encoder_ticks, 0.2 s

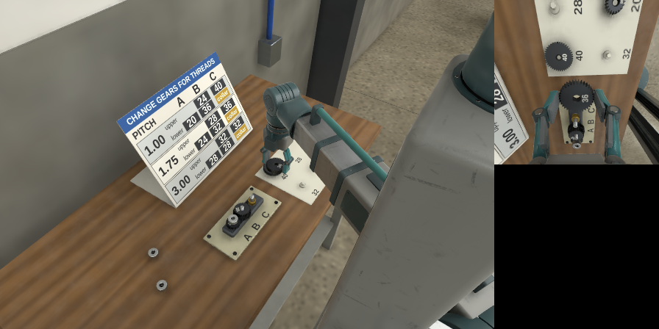R joints -62 92 65 66 0 -92 62, 325 524 106, 1 0 -100, 0 -100 0, 56. Torso joints 680. Camera -281 200 833, 56 39 -73, 58 -82 1
1338,3098,65,66,2044,999,2755,56,680

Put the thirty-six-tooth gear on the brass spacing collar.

1263,3098,53,53,2047,998,2830,46,680
